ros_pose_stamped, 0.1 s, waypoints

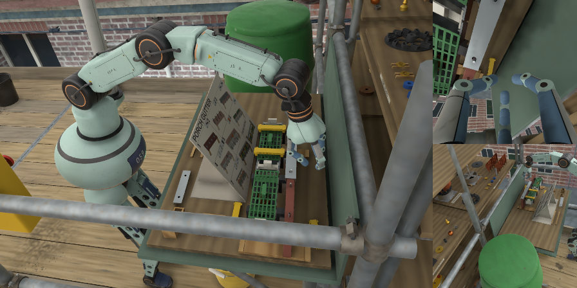R 713 -174 243, 28 -5 -96, 96 -5 28, 30, tips 0 -23 146, 20 11 147, -20 11 146. Base. Camera 637 -840 879, -21 73 -65, 98 18 -11
pose: {position: {x: 0.7127, y: -0.1741, z: 0.2428}, orientation: {x: 0.720, y: 0.679, z: 0.086, w: 0.113}}
gripper: {position: 0.0296}
thumb: {thumb_x: 0.0000, thumb_y: -0.0225, thumb_z: 0.1464}
index: {index_x: 0.0201, index_y: 0.0114, index_z: 0.1465}
middle: {middle_x: -0.0198, middle_y: 0.0114, middle_z: 0.1464}
base: {forward: 0.0000, left: 0.0000, turn_left: 0.000}

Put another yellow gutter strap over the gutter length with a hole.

pose: {position: {x: 0.7127, y: -0.1773, z: 0.2421}, orientation: {x: 0.721, y: 0.679, z: 0.085, w: 0.110}}
gripper: {position: 0.0299}
thumb: {thumb_x: 0.0000, thumb_y: -0.0227, thumb_z: 0.1464}
index: {index_x: 0.0203, index_y: 0.0111, index_z: 0.1467}
middle: {middle_x: -0.0200, middle_y: 0.0116, middle_z: 0.1465}
base: {forward: 0.0116, left: -0.0518, turn_left: 0.002}
